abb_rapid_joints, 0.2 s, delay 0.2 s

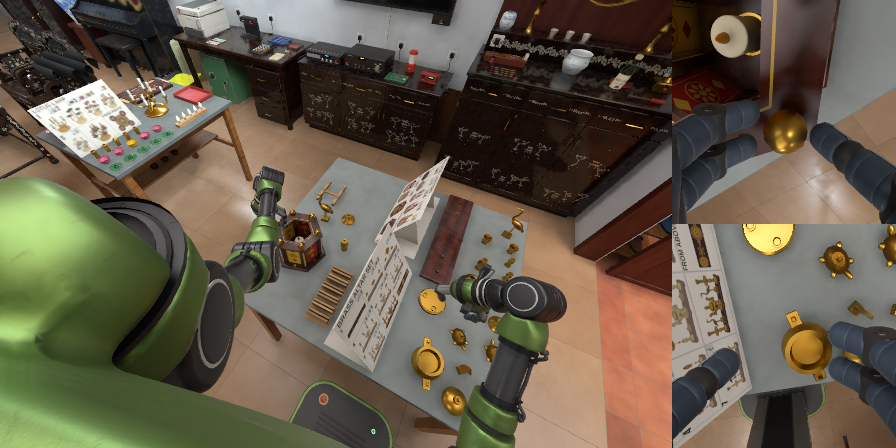R joints -5 1 127 39 -106 115, 463 -127 1146, 17 -2 -99, -9 -100 0, 53, tips 0 -36 145, 12 35 146, -12 34 146. L joints 32 32 56 -28 -94 -79, 549 548 984, 14 -14 -98, -68 71 -20, 30, tips 0 24 145, 12 -23 147, -12 -23 146. Torso joints 822. Base. Head 28 53. Camera 100 37 1820, 53 28 -80, 47 -88 0
T_ROB_R: MoveAbsJ [-4.6,0.7,126.7,39.1,-105.6,114.6], vmax, fine, tool0;
T_ROB_R: g_MoveTo 53.0;
T_ROB_R: Set_thumb [0.0,-35.6,145.2];
T_ROB_R: Set_index [11.5,34.6,146.5];
T_ROB_R: Set_middle [-11.5,34.4,146.3];
T_ROB_L: MoveAbsJ [32.5,32.4,55.6,-28.0,-93.5,-78.8], vmax, fine, tool0;
T_ROB_L: g_MoveTo 30.4;
T_ROB_L: Set_thumb [0.0,24.4,145.4];
T_ROB_L: Set_index [11.5,-22.9,146.7];
T_ROB_L: Set_middle [-11.5,-23.3,146.5];
Set_torso [822.3];
Set_base [0.0,0.0,0.0];
Set_head [28.0,52.7];

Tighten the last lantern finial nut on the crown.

T_ROB_R: g_MoveTo 53.4;
T_ROB_R: Set_index [11.5,34.9,146.5];
T_ROB_R: Set_middle [-11.5,34.7,146.3];
T_ROB_L: MoveAbsJ [34.0,37.3,47.3,-9.9,-111.8,-21.1], vmax, fine, tool0;
T_ROB_L: g_MoveTo 30.9;
T_ROB_L: Set_thumb [0.0,24.7,145.3];
T_ROB_L: Set_index [11.5,-23.2,146.8];
T_ROB_L: Set_middle [-11.5,-23.8,146.5];
Set_base [0.1,0.2,0.0];
Set_head [27.9,52.6];
